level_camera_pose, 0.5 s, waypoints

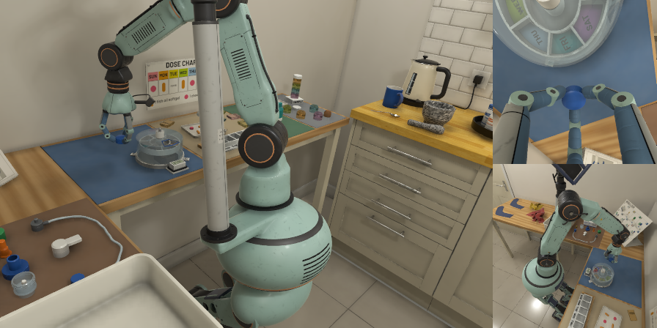R -342 492 1036, -1 100 0, -22 0 -98, 27, tips 0 -23 145, 18 10 145, -19 11 146. Base. Camera 582, 4 47 88, 100 -10 0
R414623509499600500478500402027t500500500i500500500m500500500 B500500500

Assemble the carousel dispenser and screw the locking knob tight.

R433611519500600499560499420013t500513494i483490491m517490491
